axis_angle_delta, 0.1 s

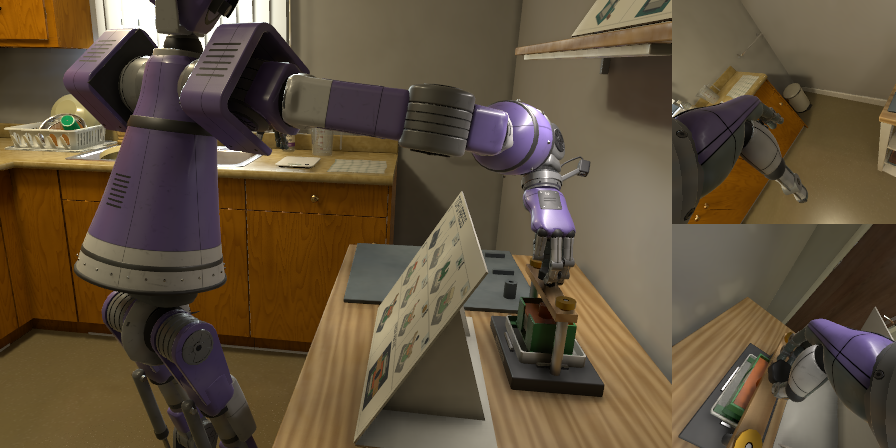R 265 -629 1026, 1 0 -100, -84 -55 -1, 30, tips 14 24 124, 24 69 125, 6 68 125, -10 43 56. L 463 228 1122, 0 0 -100, -100 0 0, 96, tips 15 12 123, 21 -106 124, 4 -106 125, -13 -107 122. Base. Camera -619 -858 1356, 75 59 -29, 62 -79 2

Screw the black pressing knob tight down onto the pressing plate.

right position: -0.1 0.0 -0.1; rotation: 0.14 0.10 0.99 3.0; gripper: 1.6; thumb: 0.0 0.4 -0.1; index: -0.1 -0.2 0.0; middle: 0.0 -0.2 0.0; ring: 0.0 0.0 0.0
left position: 0.0 0.0 0.0
base: 0.0 0.0 0.0
